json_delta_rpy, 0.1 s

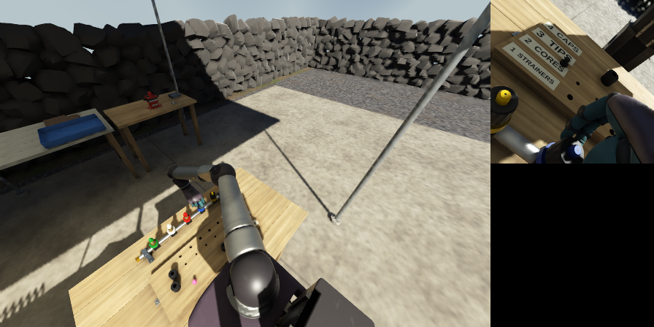R 567 -116 69, -1 -1 -100, -100 -9 1, 25, tips 14 26 124, 24 66 126, 6 66 125, -10 43 55, -22 42 51. Base. Camera 2 93 887, 51 -53 -68, -72 -69 0

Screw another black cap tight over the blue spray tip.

{"arm": {"rotation": {"roll": -0.1, "pitch": -0.1, "yaw": -11.5}, "grip": 0.10, "thumb": {"thumb_x": 1.0, "thumb_y": -3.5, "thumb_z": 2.0}, "index": {"index_x": -0.2, "index_y": 1.5, "index_z": -0.5}, "middle": {"middle_x": 0.4, "middle_y": 1.3, "middle_z": 0.6}}}
